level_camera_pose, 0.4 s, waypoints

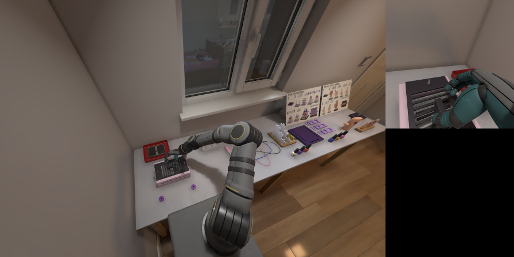R -136 704 415, -26 87 -43, -87 -2 49, 44, tips 13 11 105, 20 68 105, 5 68 105. Base. Camera 820, 0 70 72, 100 0 0
R466676354474587457413498549044t500500500i500500500m500500500 B500500500

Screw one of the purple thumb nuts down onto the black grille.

R462674338514596475413500451044i500499500m500499500
